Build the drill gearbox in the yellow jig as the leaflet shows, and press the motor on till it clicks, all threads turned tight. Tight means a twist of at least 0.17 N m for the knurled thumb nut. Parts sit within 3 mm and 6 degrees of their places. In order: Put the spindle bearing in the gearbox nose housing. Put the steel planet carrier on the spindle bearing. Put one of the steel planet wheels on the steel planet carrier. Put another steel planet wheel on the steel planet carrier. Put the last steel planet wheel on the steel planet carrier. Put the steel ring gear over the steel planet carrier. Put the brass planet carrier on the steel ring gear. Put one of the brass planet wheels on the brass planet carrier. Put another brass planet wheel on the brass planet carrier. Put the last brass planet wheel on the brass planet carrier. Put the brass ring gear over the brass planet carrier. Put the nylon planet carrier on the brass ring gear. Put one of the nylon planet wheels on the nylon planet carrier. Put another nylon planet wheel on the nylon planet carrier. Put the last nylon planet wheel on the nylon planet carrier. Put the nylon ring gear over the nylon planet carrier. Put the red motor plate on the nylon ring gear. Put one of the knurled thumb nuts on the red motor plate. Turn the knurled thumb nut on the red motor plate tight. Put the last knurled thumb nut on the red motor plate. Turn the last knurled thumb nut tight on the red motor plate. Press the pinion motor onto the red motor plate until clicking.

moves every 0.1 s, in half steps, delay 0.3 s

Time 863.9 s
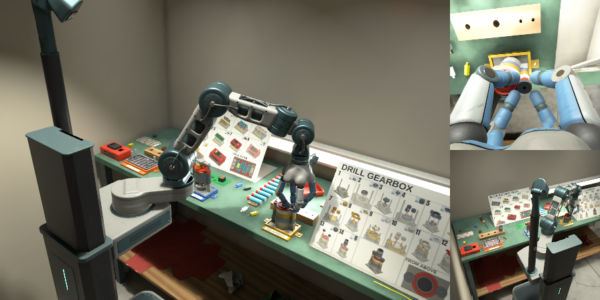C525 R560673507500600500510500401030t500476657i524500657m500525658r476500657e492587522

R500500500500390500500
R500500500500390500500
R500500500500388500500
R500498500500388500500
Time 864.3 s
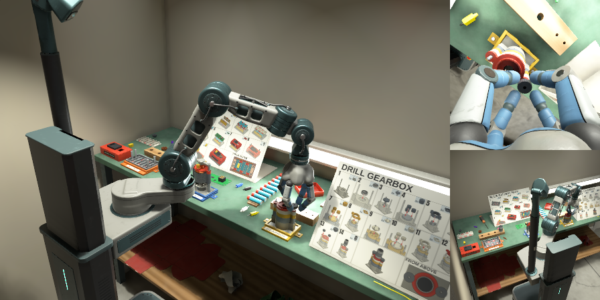C525 R559673508500600500579500439030t500476657i524500657m500525658r476500657e492586520

R500500500500390500500
R500500500500390500500
R500500500500388500500
R500500500500388500500
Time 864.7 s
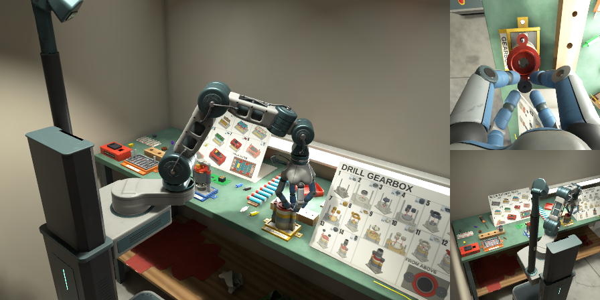C525 R560673507500600500599500515030t500476657i524500657m500525658r476500657e491585518

R500500500500390500500
R500500500500390500500
R500500500500388500500
R500500500500388500500t500505500i495500500m500495500r505500500
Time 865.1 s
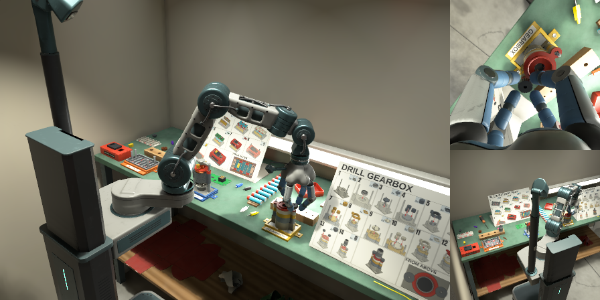C525 R560673508500600500558500582030t500476657i524500657m500525658r476500657e491585515

R500500500500390500500
R498500500500390500500t500505500i495500500m500494500r505500500
R500500500500388500500t500505500i500500499m500497500r505500500
R500500500500404500500t500501499i498500499m500498499r502500499
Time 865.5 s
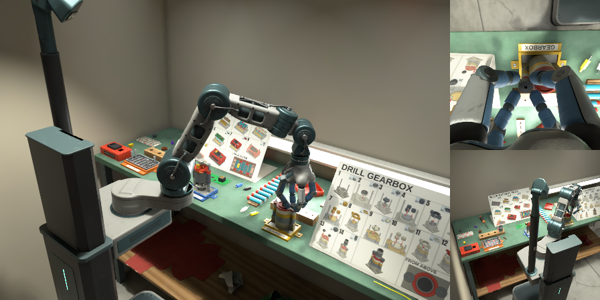C525 R560673508500600500481500598029t500477657i523500657m500524658r476500657e491585512

R500500500500480500500t500504498i492500497m500492496r507500497
R500500500500562500500t500507496i486500494m500487493r511500494
R500500500500606500500t500509496i485500494m500485493r514500493e497498506
R500498500500616500500i486500494
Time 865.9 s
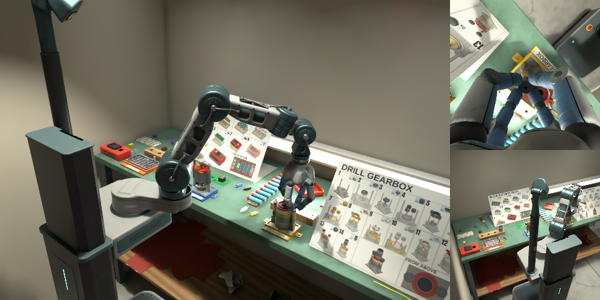C525 R560673508499600500419500558021t500481658i521500658m500521658r480500658e491586509

R500498500500616500500
R500498500498616500500
R500498500498616500500
R500498500500616500500
